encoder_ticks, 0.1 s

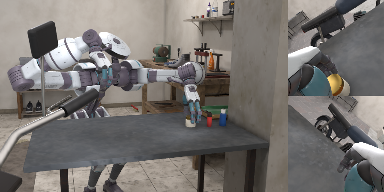R joints 152 72 -75 118 -99 97 -126, 673 -365 1035, 0 -1 -100, 98 -18 0, 36, tips 23 19 141, 23 97 142, 9 54 93. L joints 134 28 -81 86 71 -70 36, 923 -8 866, 0 0 -100, -92 40 0, 80, tips 21 -8 154, 30 -108 155, 5 -109 155. Torso joints 175. Base. Camera 1997 -1156 1297, -77 60 -20, 62 79 0
3779,2864,1192,3396,918,3148,613,36,23,19,141,23,97,142,9,54,93,3578,2368,1131,3022,2851,1249,2458,80,21,-8,154,30,-108,155,5,-109,155,175,0,0,2048

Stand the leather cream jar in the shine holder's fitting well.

3779,2864,1192,3396,918,3148,612,36,23,19,141,23,97,143,9,55,93,3578,2368,1132,3021,2851,1249,2458,81,22,-7,154,30,-108,155,5,-107,155,175,0,0,2048
